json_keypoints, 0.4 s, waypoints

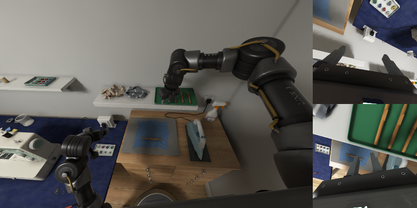R 600 -109 1191, 24 8 -97, 33 -94 0, 33. L 467 308 1108, 69 15 -71, -21 98 1, 110. Base. Head -5 45. Camera 131 -7 1646, 70 -6 -71, -9 -100 0
{"right": {"points": [571.4, -119.2, 1307.3, 591.5, -84.2, 1191.2, 609.1, -133.8, 1191.2]}, "left": {"points": [384.2, 289.8, 1192.8, 453.2, 371.8, 1108.3, 480.5, 244.6, 1107.3]}, "base": [0.0, 0.0, 0.000], "head": [-0.087, 0.787]}

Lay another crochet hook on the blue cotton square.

{"right": {"points": [643.5, -138.1, 1305.4, 675.3, -112.2, 1189.6, 674.0, -164.8, 1189.4]}, "left": {"points": [384.3, 290.0, 1192.7, 453.3, 371.9, 1108.1, 480.5, 244.8, 1107.1]}}
